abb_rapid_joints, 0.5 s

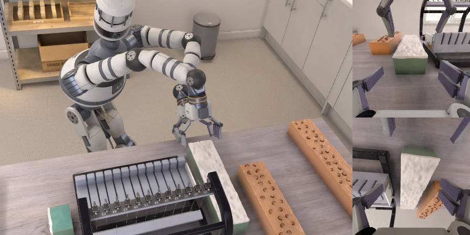R joints 147 -21 -45 46 35 -73 26, 612 -234 118, 34 -27 -90, 61 79 0, 120. L joints 125 8 66 91 4 31 111, 563 -165 50, 68 -70 -21, -71 -70 0, 120. Torso joints 394. Camera 940 -1184 1122, -31 67 -67, 87 48 8
T_ROB_R: MoveAbsJ [147.1,-21.3,-45.3,45.8,35.3,-72.8,26.1], vmax, fine, tool0;
T_ROB_R: g_MoveTo 120.0;
T_ROB_L: MoveAbsJ [124.9,8.3,66.0,91.2,3.7,31.2,111.3], vmax, fine, tool0;
T_ROB_L: g_MoveTo 120.0;
Set_torso [393.7];

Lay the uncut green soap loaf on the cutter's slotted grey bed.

T_ROB_R: MoveAbsJ [146.9,-21.2,-45.5,45.4,35.2,-73.0,26.6], vmax, fine, tool0;
T_ROB_L: MoveAbsJ [121.3,1.5,66.3,77.7,3.5,25.4,110.8], vmax, fine, tool0;
